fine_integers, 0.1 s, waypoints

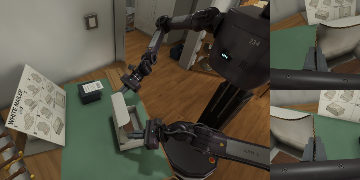R 587 -222 940, 87 25 -43, 28 -96 1, 3. L 627 11 940, 73 -54 -43, -60 -80 0, 2. Base. Camera 790 290 1529, -36 -61 -70, -89 45 6
58724,-22172,94017,-25147,-3647,-15874,262,62695,1087,93962,22825,-7571,14489,246,0,0,0

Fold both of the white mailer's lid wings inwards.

60053,-21286,94025,-25878,-2118,-16158,415,63847,840,93979,23725,-6263,14887,442,13,-32,-2
